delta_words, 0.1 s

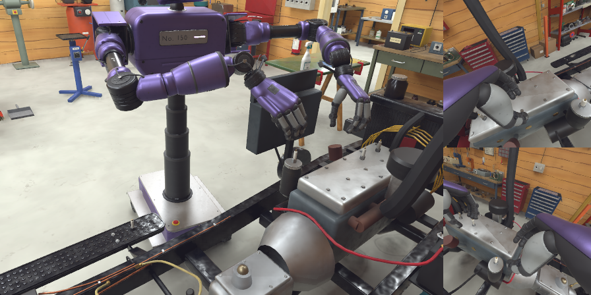R 313 590 1310, 31 92 24, 72 -6 -69, 65, tips 27 36 218, 37 128 219, 7 128 220, -22 129 213, -48 132 191. L 603 643 1467, -22 95 -21, -61 4 79, 66, tips 26 -36 218, 37 -128 220, 7 -127 219, -22 -129 213, -48 -132 191. Camera 1677, 2 47 88, 100 -5 0

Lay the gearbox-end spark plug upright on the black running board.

R right 31 down 31 away 23 tipnear 1 ccw 4 tipleft 2 close 1t500500500i500500500r500500500l500500500 L left 1 tipaway 0 open 1t500500500i500500500m500500500l500500500
